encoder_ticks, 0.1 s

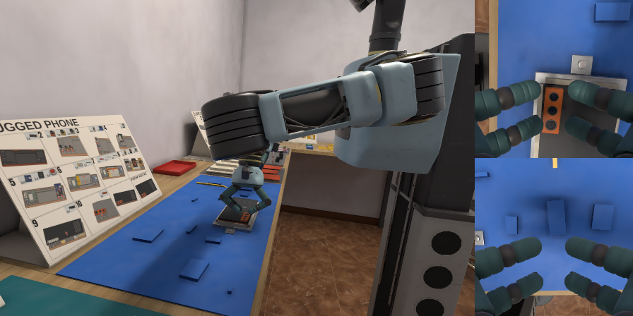R joints 95 75 -110 143 -116 75 -17, 363 -229 86, 26 0 -97, -2 -100 0, 17, tips 19 -17 109, 19 17 109, -19 17 110, -19 -18 109. L joints 75 23 -97 113 -106 100 95, 339 78 33, -3 29 -96, 100 6 -1, 20, tips 19 18 108, 19 -18 107, -19 -17 108, -19 18 108. Torso joints 655. Base. Camera 238 708 326, 20 -96 -21, -97 -21 6
3126,2901,800,3671,726,2902,1856,17,19,-17,109,19,17,109,-19,17,110,-19,-18,109,2899,2311,944,3330,839,3188,3127,20,19,18,108,19,-18,107,-19,-17,108,-19,18,108,655,0,0,2048

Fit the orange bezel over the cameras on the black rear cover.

3126,2901,800,3671,726,2902,1855,17,19,-17,109,19,17,109,-19,18,110,-19,-18,109,2898,2336,932,3354,814,3161,3078,15,19,17,108,19,-17,107,-19,-16,107,-19,17,107,655,0,0,2048
